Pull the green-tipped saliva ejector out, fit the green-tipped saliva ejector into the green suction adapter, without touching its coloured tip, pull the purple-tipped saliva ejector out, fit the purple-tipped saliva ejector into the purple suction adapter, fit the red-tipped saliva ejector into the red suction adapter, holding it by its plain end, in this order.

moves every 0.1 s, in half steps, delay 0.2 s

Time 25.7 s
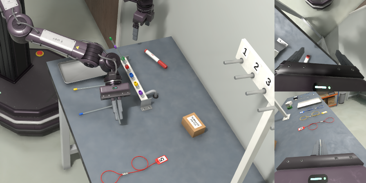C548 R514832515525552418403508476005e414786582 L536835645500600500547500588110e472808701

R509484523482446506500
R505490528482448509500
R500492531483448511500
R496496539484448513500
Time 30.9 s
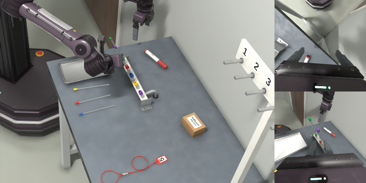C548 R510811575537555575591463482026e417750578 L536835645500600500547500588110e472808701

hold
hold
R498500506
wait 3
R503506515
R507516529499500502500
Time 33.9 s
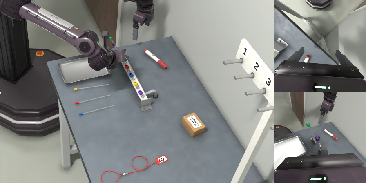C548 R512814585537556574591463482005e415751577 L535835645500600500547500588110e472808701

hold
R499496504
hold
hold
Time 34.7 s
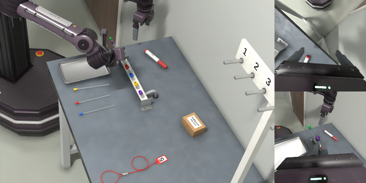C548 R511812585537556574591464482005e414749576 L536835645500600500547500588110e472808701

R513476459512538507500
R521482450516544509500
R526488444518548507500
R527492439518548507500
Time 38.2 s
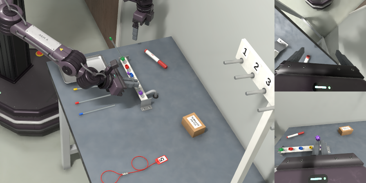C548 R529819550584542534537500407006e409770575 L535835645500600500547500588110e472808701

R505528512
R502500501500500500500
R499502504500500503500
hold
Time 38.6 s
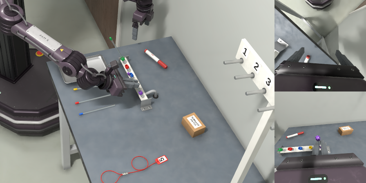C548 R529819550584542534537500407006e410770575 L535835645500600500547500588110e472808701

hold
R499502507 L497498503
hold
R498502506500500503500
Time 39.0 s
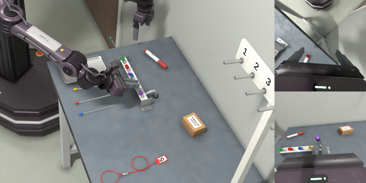C548 R530819549584542534537500407006e409770575 L536835645500600500547500588110e472808701

R496500507499498504500
R496496505
R496494505
hold
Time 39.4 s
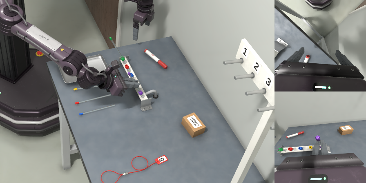C548 R530819550583543534537501407006e409769575 L536835645500600500547500588110e472808701

hold
R496498505
R498502506500500500513
hold
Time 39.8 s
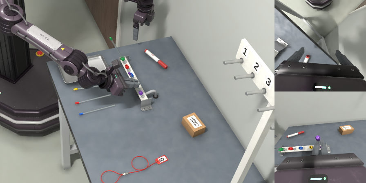C548 R530819550583544534538501407006e409768575 L536835645500600500547500588110e472808701

hold
L499500502
hold
R497496503
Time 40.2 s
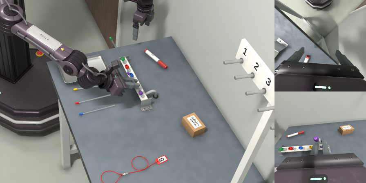C548 R529819550583544534538501407018e409769575 L536835645500600500547500588110e472808701

R493494502
R480488496
R464482490503502500516
R449482486512508505500
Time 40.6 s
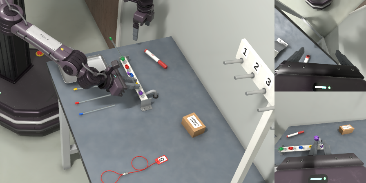C548 R529819550583544534538501407019e409769575 L536835645500600500547500588110e472808701

R446488486522514514500
R455496491531518519500
R466502497539522522500
R472508502542526525500
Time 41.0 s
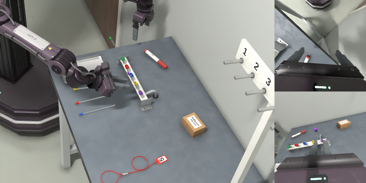C548 R518816546583546533530515406024e399767571 L535835645500600500547500588110e472808701

R476510503540528523500
R479510506540526523500
R481510505540526523500
R482510506539528525500
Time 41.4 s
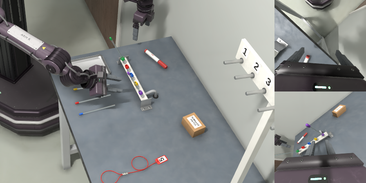C548 R513818546581550532505547412035e394768570 L536836645500600500547500588110e472808701

R484512507538528524500
R484512510539530522500
R482512509539530522500
R484512507538530524500
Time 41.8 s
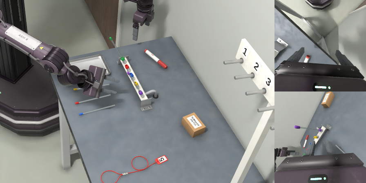C548 R509822547578555530474572436035e392771570 L536836645500600500547500588110e472808701

R485512508538532524500
R485512511538532524500
R487510510536532522500
R488510511536532522500
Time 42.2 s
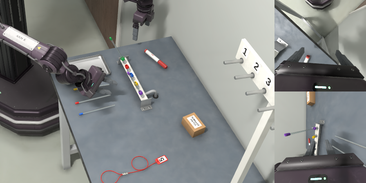C548 R506825547575559529451579464035e390772571 L536835645500600500547500588110e472808701

R485512511535532524500
R485514511535534524500
R487512512533536523500
R487512512533536523500
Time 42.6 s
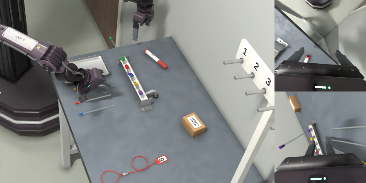C548 R503828549571565528432574501035e390774571 L536835645500600500547500588110e472808701

R487512510533536523500
R487512512533536523500
R488512514532536521500
R490512512530538523500
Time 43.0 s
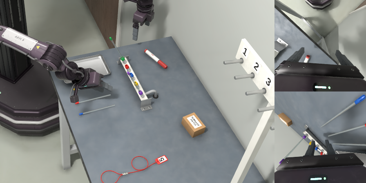C548 R500831551566570526427553543035e389776571 L536835645500600500547500588110e472808701

R490514512530540523500
R491514514529540522500
R493514515528540523500
R497514516526540522500
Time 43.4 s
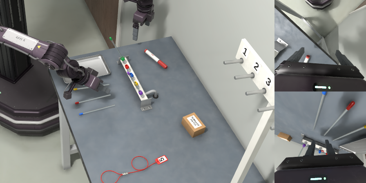C548 R498834553562575524436530570035e389778572 L536835645500600500547500588110e472808701

R501516517524538521500
R504516514518530515500
R507512514512522510500
R504506508508512506500
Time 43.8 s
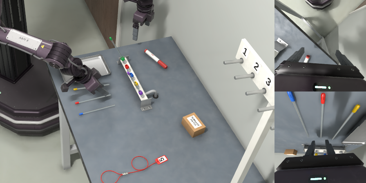C548 R498838556556580522457506590035e392780573 L536835645500600500547500588110e472808701

hold
hold
hold
hold
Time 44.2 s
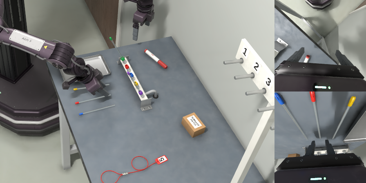C548 R499840557555581521464500593035e394781573 L536835645500600500547500588110e472808701

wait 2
R499516502499496502486
R497534500497494503500
R499536502
R497526503
R497512503
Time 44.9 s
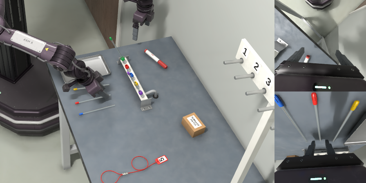C548 R499844556553582522461500592035e396782574 L536835645500600500547500588110e472808701

R497504503
hold
R497504503500500500480
hold
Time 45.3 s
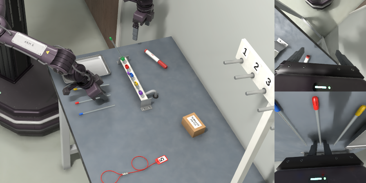C548 R499847556553582522461500592020e396783574 L536835645500600500547500588110e472808701

hold
hold
hold
hold
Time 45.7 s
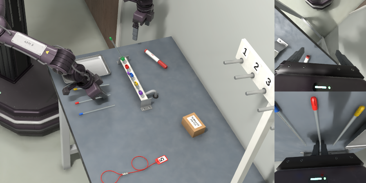C548 R499847557553581523461500592005e396783574 L536835645500600500547500588110e472808701

R500492500
R500478500
R500460503
R498454506
R496470505
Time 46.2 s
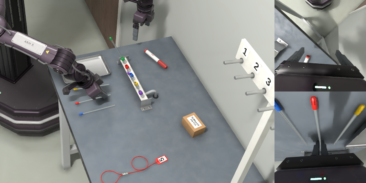C548 R499845556553582522461500592005e396782574 L536836645500600500547500588110e472808701

hold
hold
hold
R500492506494492495500
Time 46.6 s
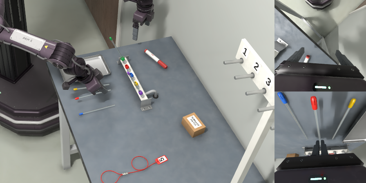C548 R499839556553582522461500592005e395780573 L536835645500600500547500588110e472808701

R504488508485482487500 L499498504
R504484511477474481500
R507482516470468477500
R507482519467466475500
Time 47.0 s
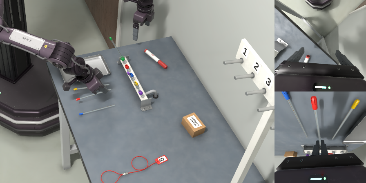C548 R499838557555580521455507589005e393780573 L536835645500600500547500588110e472808701

R509480523465464473500
R511480525462464473500e471492497
R511482525461466475500
R509482523460468477500
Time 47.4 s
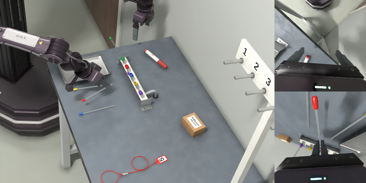C548 R501835560565574518438537569005e385781572 L536835645500600500547500588110e472808701

R509484523458470475500
R509484526458470475500
R511482525457470477500
R511482525456472478500
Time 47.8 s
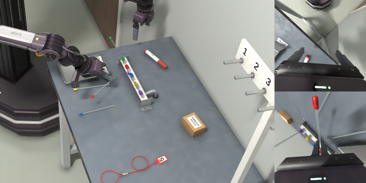C548 R504831565574566513434566536005e379779572 L536835645500600500547500588110e472808701

R511484527453474479500
R509484526453476479500
R511484525451476480500
R511484525451478480500
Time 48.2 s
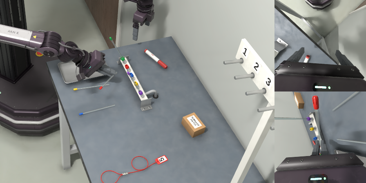C548 R507828571582557509443582496005e375778572 L536836645500600500547500588110e472808701

R511484525451480480500
R509486526450480482500
R511486525447482482500
R509488523446484483500
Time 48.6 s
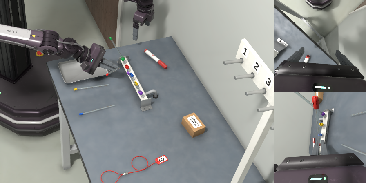C548 R509825576588546505460580456005e373778572 L536835645500600500547500588110e472808701

R511486525448484485500
R509488523448486485500
R509492523448488485500
R507494519449490486500
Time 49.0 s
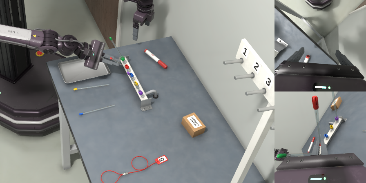C548 R512822580593536500477559423005e373780573 L536835645500600500547500588110e472808701

R508498515455492488500
R509508511468494491500
R509518508484498494500
R506512505494500498500
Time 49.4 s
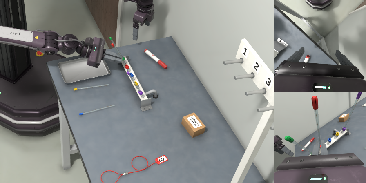C548 R514821584597525496489528405005e374782573 L536835645500600500547500588110e472808701

hold
hold
R497498503
hold
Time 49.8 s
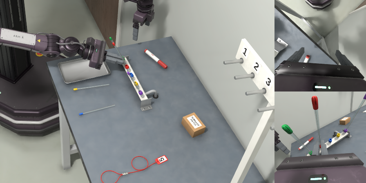C548 R515824585597523495490521403005e376785574 L536835645500600500547500588110e472808701

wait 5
R500496500
hold
hold
hold
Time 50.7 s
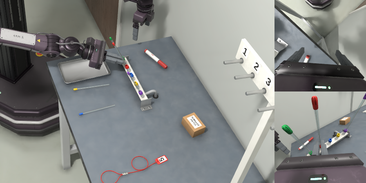C548 R515824585597523495490521403005e376785574 L536835645500600500547500588110e472808701

R500500503
R500504503
R502506504
R502508504
R502508504
R502508504
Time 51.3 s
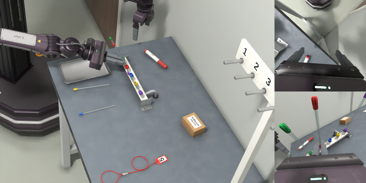C548 R516825585597523495490521403005e377785574 L536835645500600500547500588110e472808701

R502508504500500503500
R500510506
R500514506
R502516507
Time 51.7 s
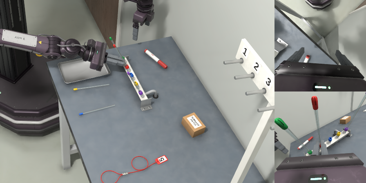C548 R516827585597523495490521403005e378786575 L536835645500600500547500588110e472808701

R502518507
R502520507
R502524507500498506500e514500499
R504528508e514500499
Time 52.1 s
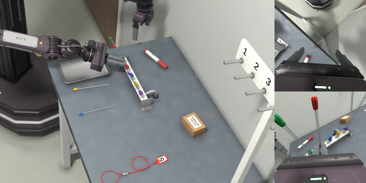C548 R517828585597522495490521403005e378788575 L535835645500600500547500588110e472808701

Re509506502
R497500503500500503500
hold
hold
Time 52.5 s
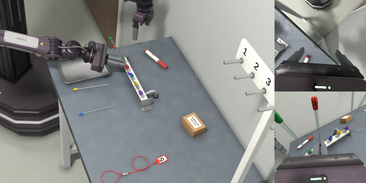C548 R517829585598522495490521403005e380788575 L535835645500600500547500588110e472808701

hold
L497498503
hold
R497500503499498504500
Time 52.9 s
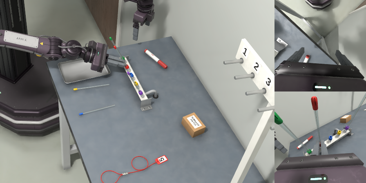C548 R517829585597523495490521403005e379787575 L536835645500600500547500588110e472808701

R496498502
R496496502500500503500
hold
hold
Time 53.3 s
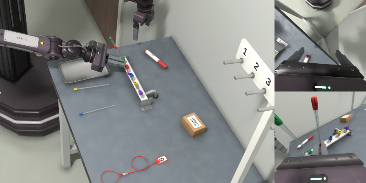C548 R517829585597524496490521403005e379787575 L536836645500600500547500588110e472808701

R495500503
R496502505500500500513
hold
hold
R495502503
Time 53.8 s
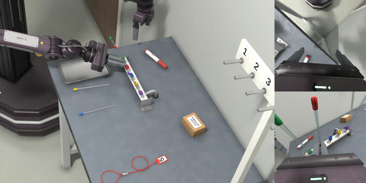C548 R517829585597524495490521403005e379787575 L536835645500600500547500588110e472808701

hold
hold
R497496503500500500522
R480492502
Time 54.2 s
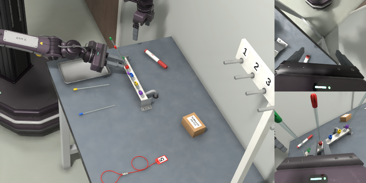C548 R517829585597525495490521403018e379787575 L536836645500600500547500588110e472808701

R459486499
R438474490 L496498502
R423464480
R417462475
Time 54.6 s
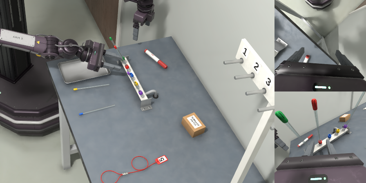C548 R512828585597525495490521403040e374784574 L536836645500600500547500588110e472808701

R421462476
R439470480
R456478487
R478488495
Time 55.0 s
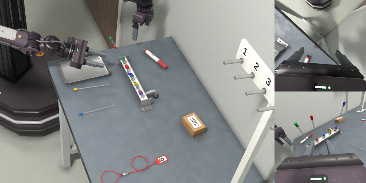C548 R495820580597525495490521403040e359771574 L535835645500600500547500588110e472808701

hold
R499498502
R499498502 L500498503
hold
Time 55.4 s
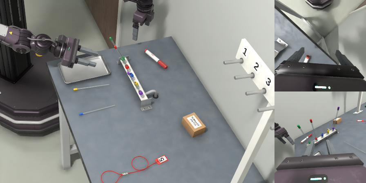C548 R489817578597525496490521403040e354765575 L536836645500600500547500588110e472808701

hold
hold
hold
hold
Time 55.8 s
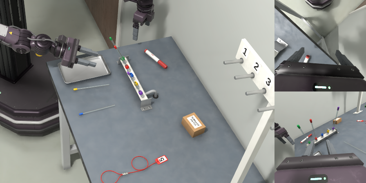C548 R489817578597525495490521403040e354765575 L536835645500600500547500588110e472808701

hold
hold
hold
hold
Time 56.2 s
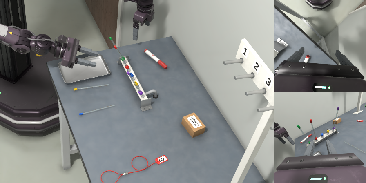C548 R489817578597525495490521403040e354765575 L536835645500600500547500588110e472808701

done
